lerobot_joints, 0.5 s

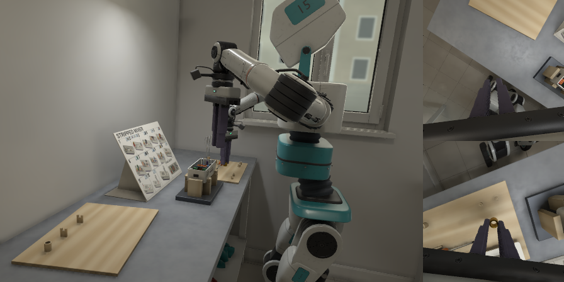R joints 102 63 -119 119 -94 71 -94, 384 -286 88, 0 0 -100, 51 86 0, 20. L joints 116 76 -87 126 -68 109 95, 318 320 309, 1 0 -100, 65 -76 0, 15. Torso joints 376. Base. Camera 167 1175 486, 19 -96 -20, -98 -21 6
{"right_j1.pos": 102.0, "right_j2.pos": 62.6, "right_j3.pos": -118.9, "right_j4.pos": 118.8, "right_j5.pos": -94.0, "right_j6.pos": 71.5, "right_j7.pos": -94.0, "right_grip.pos": 16, "left_j1.pos": 116.2, "left_j2.pos": 75.6, "left_j3.pos": -86.9, "left_j4.pos": 125.8, "left_j5.pos": -67.7, "left_j6.pos": 108.6, "left_j7.pos": 94.6, "left_grip.pos": 12, "t1.pos": 375.9, "forward.pos": 0.0, "left.pos": 0.0, "turn_left.pos": 0.0}

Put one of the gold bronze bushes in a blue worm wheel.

{"right_j1.pos": 106.6, "right_j2.pos": 43.5, "right_j3.pos": -109.9, "right_j4.pos": 114.1, "right_j5.pos": -82.5, "right_j6.pos": 77.9, "right_j7.pos": -88.0, "right_grip.pos": 1, "left_j1.pos": 116.2, "left_j2.pos": 75.6, "left_j3.pos": -86.9, "left_j4.pos": 125.7, "left_j5.pos": -67.6, "left_j6.pos": 108.7, "left_j7.pos": 94.6, "left_grip.pos": 12, "t1.pos": 374.2, "forward.pos": 0.0, "left.pos": 0.0, "turn_left.pos": 0.0}
